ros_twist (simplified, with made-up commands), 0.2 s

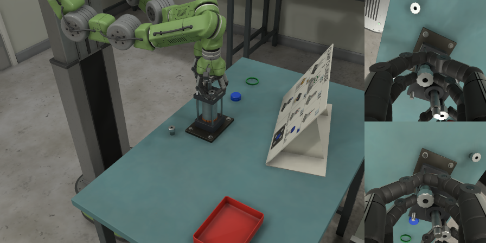R 607 -52 186, -1 0 -100, -92 -39 1, 0, tips 18 -8 142, 18 3 141, -18 18 146, -18 -18 146. L 530 44 186, 0 0 -100, 92 38 0, 0, tips 19 7 143, 18 -4 141, -18 -18 146, -18 18 146. Base. Camera 1219 -993 935, -49 62 -61, 81 59 -5

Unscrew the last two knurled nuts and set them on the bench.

right_twist: {linear: {x: 0.027, y: 0.023, z: 0.000}, angular: {x: 0.03, y: -0.02, z: 2.06}}
right_gripper: {position: 0.000}
right_thumb: {thumb_x: 0.000, thumb_y: 0.000, thumb_z: 0.000}
right_index: {index_x: 0.000, index_y: 0.000, index_z: 0.000}
right_middle: {middle_x: 0.000, middle_y: 0.000, middle_z: 0.000}
right_ring: {ring_x: 0.000, ring_y: 0.000, ring_z: 0.000}
left_twist: {linear: {x: -0.028, y: -0.022, z: -0.002}, angular: {x: 0.00, y: -0.01, z: 2.03}}
left_gripper: {position: 0.000}
left_thumb: {thumb_x: 0.000, thumb_y: 0.001, thumb_z: 0.005}
left_index: {index_x: 0.000, index_y: -0.001, index_z: 0.007}
left_middle: {middle_x: 0.000, middle_y: 0.000, middle_z: 0.000}
left_ring: {ring_x: 0.000, ring_y: 0.000, ring_z: 0.000}
cmd_vel: {linear: {x: 0.000, y: 0.000}, angular: {z: 0.00}}
